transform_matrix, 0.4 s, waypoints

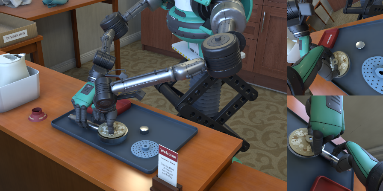R 523 162 25, 2 0 -100, 85 53 2, 19, tips 16 31 123, 25 65 124, 11 65 124, -10 42 56, -22 42 51. L 471 251 39, 0 0 -100, 24 97 0, 8, tips 17 -31 108, 17 -64 108, 6 -44 64, -10 -41 57, -21 -41 52. Base. Camera 726 1193 680, -32 -82 -47, -93 37 -1
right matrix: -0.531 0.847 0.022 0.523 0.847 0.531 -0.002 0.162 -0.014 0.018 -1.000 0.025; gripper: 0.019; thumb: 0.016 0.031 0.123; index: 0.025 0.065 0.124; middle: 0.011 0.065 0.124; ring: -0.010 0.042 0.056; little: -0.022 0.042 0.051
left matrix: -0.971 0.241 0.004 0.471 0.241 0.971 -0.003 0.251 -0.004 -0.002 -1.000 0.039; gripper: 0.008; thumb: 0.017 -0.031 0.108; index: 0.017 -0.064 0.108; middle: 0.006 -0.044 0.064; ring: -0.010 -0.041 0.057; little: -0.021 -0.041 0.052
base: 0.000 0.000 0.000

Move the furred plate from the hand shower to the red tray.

right matrix: -0.529 0.849 0.016 0.524 0.849 0.529 -0.011 0.159 -0.018 0.008 -1.000 0.013; gripper: 0.004; thumb: 0.022 0.075 0.099; index: 0.021 0.043 0.116; middle: 0.005 0.042 0.113; ring: -0.011 0.042 0.056
left matrix: -0.971 0.240 0.003 0.472 0.240 0.971 -0.005 0.251 -0.004 -0.004 -1.000 0.054; gripper: 0.000; thumb: 0.021 -0.058 0.089; index: 0.025 -0.036 0.087; middle: 0.006 -0.044 0.063; ring: -0.010 -0.043 0.056; little: -0.022 -0.042 0.051
